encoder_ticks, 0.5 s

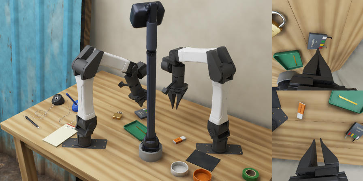R joints 41 3 103 78 88 61, 217 -104 116, -8 -3 -100, 34 94 -5, 16. L joints 43 2 118 44 75 -100, 313 63 58, 1 -37 -93, 57 -76 31, 0. Camera -1199 -28 984, 87 6 -49, 7 -100 0
2518,2084,3223,2933,3052,2743,16,2532,2074,3392,2549,2899,905,0

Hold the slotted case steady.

2725,2156,3233,2851,3059,3079,16,2458,2020,3512,2434,2778,869,0
